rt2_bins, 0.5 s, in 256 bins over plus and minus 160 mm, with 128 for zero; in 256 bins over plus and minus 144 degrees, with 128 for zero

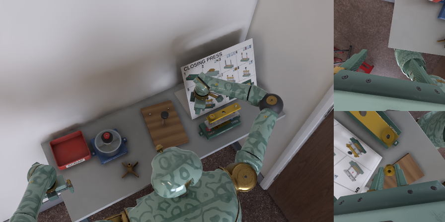R 502 -309 170, 0 1 -100, -86 52 0, 27. L 335 399 231, 0 0 -100, 0 -100 0, 110. Base. Camera -220 235 1559, 47 -25 -85, -42 -91 3

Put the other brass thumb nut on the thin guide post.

0 119 35 143 128 128 175 255 128 128 128 128 128 128 0 128 128 128
